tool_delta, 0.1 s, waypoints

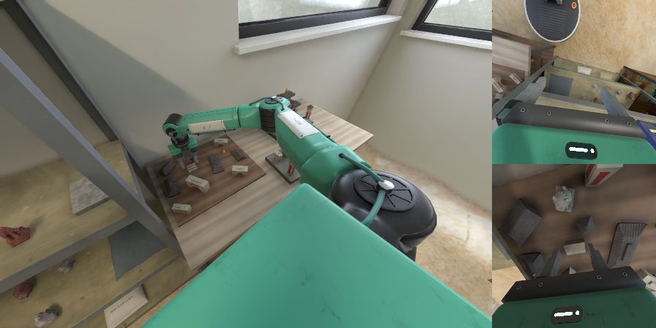R -266 577 521, 0 100 0, 83 0 55, 54. L -382 259 -66, 0 100 0, -75 0 -66, 110. Base. Head -41 48. Camera 1481, 0 75 67, 100 0 0

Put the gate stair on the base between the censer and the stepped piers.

R500502500501499501500 L500500500500500500500 B500500500 E501500
